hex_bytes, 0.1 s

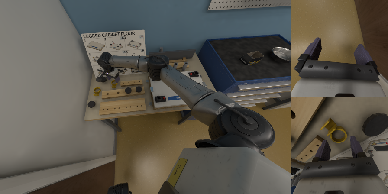R -241 586 469, -1 100 0, -92 -1 40, 58. L -161 1078 -398, -3 84 -54, -92 19 34, 94. Base. Head -51 62. Camera 1470, 0 88 47, 100 0 0

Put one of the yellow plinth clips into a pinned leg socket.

7F97FE84880080080062D800800800800800800000800800800800800
